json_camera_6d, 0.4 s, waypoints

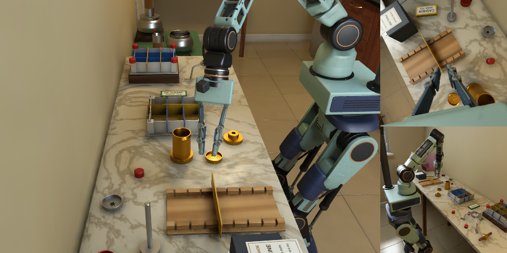R 49 54 976, -9 97 20, -98 -13 16, 22. Base. Camera 704, 1 -85 -53
{"arm": {"position": [0.049, 0.054, 0.976], "rotation": [-0.185, 0.184, -0.965, -0.978, -0.127, 0.163], "gripper": 0.022}, "base": [0.000, 0.000, 0.000]}

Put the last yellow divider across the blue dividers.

{"arm": {"position": [0.067, 0.116, 0.923], "rotation": [0.047, 0.192, -0.980, -0.999, 0.006, -0.047], "gripper": 0.022}, "base": [0.000, 0.000, 0.000]}
